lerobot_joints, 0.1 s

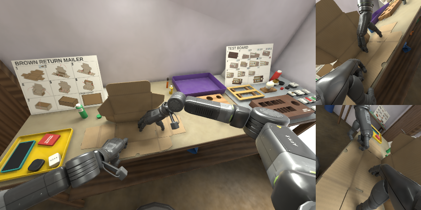R joints 71 42 -79 99 86 -52 -31, 479 -84 15, 9 1 -100, 19 98 2, 96, tips 16 -11 122, 21 106 124, 4 106 125, -12 106 122, -28 103 103. L joints 47 44 -71 132 21 -72 53, 379 72 3, 11 -6 -99, -87 48 -12, 31, tips 16 -16 107, 16 -79 108, 6 -44 74, -10 -40 66, -22 -39 60. Torso joints 249. Base. Camera 112 -20 541, 70 -18 -69, -23 -97 2
{"right_j1.pos": 70.9, "right_j2.pos": 41.9, "right_j3.pos": -78.6, "right_j4.pos": 98.5, "right_j5.pos": 86.2, "right_j6.pos": -51.6, "right_j7.pos": -30.5, "right_grip.pos": 100, "right_thumb_x.pos": 15.6, "right_thumb_y.pos": -11.1, "right_thumb_z.pos": 122.4, "right_index_x.pos": 21.0, "right_index_y.pos": 105.7, "right_index_z.pos": 123.9, "right_middle_x.pos": 3.9, "right_middle_y.pos": 106.3, "right_middle_z.pos": 125.3, "right_ring_x.pos": -12.5, "right_ring_y.pos": 106.3, "right_ring_z.pos": 121.7, "right_little_x.pos": -27.8, "right_little_y.pos": 102.9, "right_little_z.pos": 103.0, "left_j1.pos": 47.0, "left_j2.pos": 44.2, "left_j3.pos": -70.6, "left_j4.pos": 132.5, "left_j5.pos": 20.6, "left_j6.pos": -71.6, "left_j7.pos": 53.5, "left_grip.pos": 32, "left_thumb_x.pos": 15.6, "left_thumb_y.pos": -15.5, "left_thumb_z.pos": 107.4, "left_index_x.pos": 15.7, "left_index_y.pos": -78.6, "left_index_z.pos": 108.5, "left_middle_x.pos": 6.2, "left_middle_y.pos": -43.8, "left_middle_z.pos": 74.2, "left_ring_x.pos": -9.7, "left_ring_y.pos": -40.3, "left_ring_z.pos": 66.0, "left_little_x.pos": -21.6, "left_little_y.pos": -38.7, "left_little_z.pos": 60.0, "t1.pos": 248.7, "forward.pos": 0.0, "left.pos": 0.0, "turn_left.pos": 0.0}

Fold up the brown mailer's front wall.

{"right_j1.pos": 69.8, "right_j2.pos": 41.5, "right_j3.pos": -79.5, "right_j4.pos": 97.4, "right_j5.pos": 86.1, "right_j6.pos": -51.4, "right_j7.pos": -31.3, "right_grip.pos": 100, "right_thumb_x.pos": 18.1, "right_thumb_y.pos": -7.2, "right_thumb_z.pos": 123.4, "right_index_x.pos": 21.0, "right_index_y.pos": 105.7, "right_index_z.pos": 123.9, "right_middle_x.pos": 6.0, "right_middle_y.pos": 107.4, "right_middle_z.pos": 126.6, "right_ring_x.pos": -12.4, "right_ring_y.pos": 105.6, "right_ring_z.pos": 121.7, "right_little_x.pos": -28.0, "right_little_y.pos": 103.7, "right_little_z.pos": 102.8, "left_j1.pos": 47.6, "left_j2.pos": 43.9, "left_j3.pos": -70.6, "left_j4.pos": 130.7, "left_j5.pos": 21.4, "left_j6.pos": -70.5, "left_j7.pos": 52.9, "left_grip.pos": 32, "left_thumb_x.pos": 15.5, "left_thumb_y.pos": -15.8, "left_thumb_z.pos": 107.2, "left_index_x.pos": 15.7, "left_index_y.pos": -79.0, "left_index_z.pos": 107.7, "left_middle_x.pos": 6.2, "left_middle_y.pos": -43.8, "left_middle_z.pos": 74.3, "left_ring_x.pos": -9.7, "left_ring_y.pos": -40.4, "left_ring_z.pos": 65.7, "left_little_x.pos": -21.5, "left_little_y.pos": -38.6, "left_little_z.pos": 60.0, "t1.pos": 247.9, "forward.pos": 0.0, "left.pos": 0.1, "turn_left.pos": 0.0}
